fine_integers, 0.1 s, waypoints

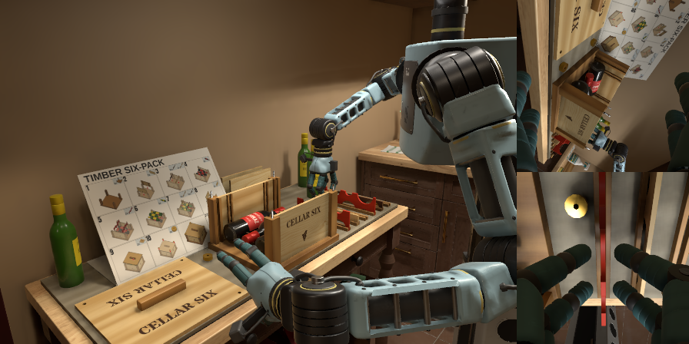R 326 -313 112, 0 0 -100, -50 -87 0, 18, tips 18 -17 131, 19 17 131, -19 17 131, -19 -17 131. L 391 332 171, 61 -73 -32, 49 3 87, 112, tips 19 66 131, 19 -66 131, -19 -66 131, -19 66 131. Base. Camera 222 889 533, 25 -93 -27, -97 -25 -3
32637,-31323,11191,-30318,8080,27,1754,1843,-1675,13103,1857,1699,13074,-1857,1684,13122,-1857,-1683,13082,39113,33168,17137,16181,9921,1990,11170,1857,6610,13104,1857,-6607,13105,-1857,-6607,13105,-1857,6613,13102,0,0,0

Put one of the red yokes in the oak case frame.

32575,-31193,8740,-30365,7937,34,1802,1844,-1697,13110,1857,1743,13099,-1857,1719,13132,-1857,-1720,13092,39090,33195,17140,16151,9801,1982,11170,1857,6610,13104,1857,-6607,13105,-1857,-6607,13104,-1857,6614,13101,-1,-66,-1
